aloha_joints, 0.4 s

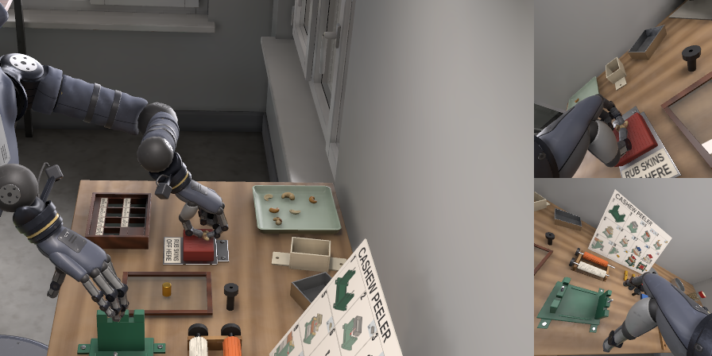R joints 62 70 -26 107 73 -96 25, 503 -404 215, 0 0 -100, 100 0 0, 96, tips 15 -12 123, 21 106 124, 4 106 125, -13 107 122, -28 104 102. L joints 69 22 -69 104 35 -104 82, 563 64 38, 0 0 -100, -95 -30 0, 0, tips 18 -36 105, 18 -57 109, 7 -45 62, -10 -43 56, -22 -42 51. Torso joints 555. Base. Camera 988 -1451 1121, -17 85 -51, 97 23 6
[1.210, 0.389, -1.204, 1.807, 0.618, -1.822, 1.436, 0.00, 0.018, -0.036, 0.105, 0.018, -0.057, 0.109, 0.007, -0.045, 0.062, -0.010, -0.043, 0.056, -0.022, -0.042, 0.051, 1.090, 1.221, -0.451, 1.874, 1.273, -1.682, 0.438, 1.00, 0.015, -0.012, 0.123, 0.021, 0.106, 0.124, 0.004, 0.106, 0.125, -0.013, 0.107, 0.122, -0.028, 0.104, 0.102, 0.555, 0.000, 0.000, 0.000]

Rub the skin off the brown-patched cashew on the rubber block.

[1.213, 0.394, -1.230, 1.806, 0.620, -1.809, 1.459, 0.00, 0.019, -0.042, 0.102, 0.019, -0.051, 0.106, 0.007, -0.045, 0.062, -0.010, -0.044, 0.055, -0.022, -0.042, 0.051, 1.094, 1.219, -0.452, 1.872, 1.273, -1.685, 0.437, 1.00, 0.015, -0.012, 0.123, 0.021, 0.106, 0.124, 0.004, 0.106, 0.125, -0.013, 0.107, 0.122, -0.028, 0.104, 0.102, 0.554, 0.000, 0.000, 0.000]
